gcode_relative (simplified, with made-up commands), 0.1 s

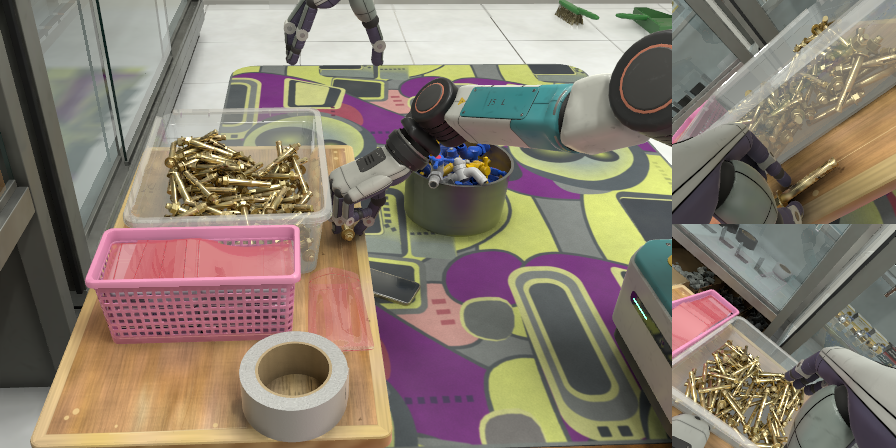R 608 -137 258, 0 0 -100, 100 0 0, 93, tips 15 -10 122, 21 103 119, 4 105 123, -13 105 119, -28 101 98. L 587 -88 17, 11 1 -99, -98 -13 -11, 4, tips 14 -31 122, 15 -64 122, 7 -36 87, -9 -32 78, -18 -32 70. Camera 650 750 585, -4 -83 -56, -100 5 1

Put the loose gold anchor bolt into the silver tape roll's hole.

T2 G91 G1 X-0.1 Y0.2 Z-1.1 A0.0 B0.6 C0.2 S0.0
T2 M100 (index) -0.3 -1.9 0.1
